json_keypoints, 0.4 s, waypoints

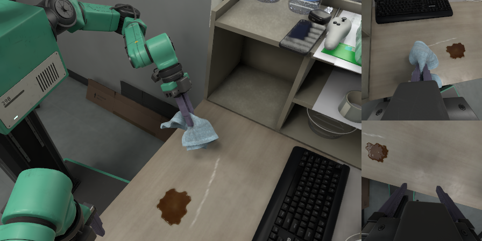R 448 -276 183, 0 0 -100, 0 -100 0, 80. L 502 164 122, 51 -26 -82, -31 -95 11, 7. Camera 669 -357 739, -24 62 -75, 93 37 0
{"right": {"points": [448.2, -276.4, 303.2, 448.2, -226.4, 183.2, 448.0, -326.4, 183.2]}, "left": {"points": [440.7, 194.8, 220.4, 497.6, 151.0, 123.4, 505.8, 176.1, 120.5]}}

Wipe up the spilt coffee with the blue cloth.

{"right": {"points": [448.2, -276.3, 303.2, 448.3, -226.3, 183.1, 448.1, -326.3, 183.2]}, "left": {"points": [468.0, 157.1, 214.3, 519.4, 116.2, 113.0, 527.6, 140.3, 110.7]}}
